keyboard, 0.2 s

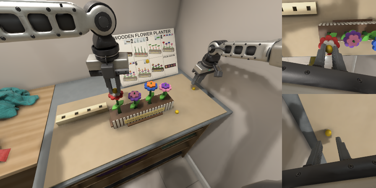R 322 399 516, -6 99 14, -93 0 -38, 34. L -93 261 296, 0 100 0, 99 0 13, 17. Base. Head -13 44. Camera 1285, 0 69 72, 100 0 0

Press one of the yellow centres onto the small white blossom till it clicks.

R> f21 L> x17
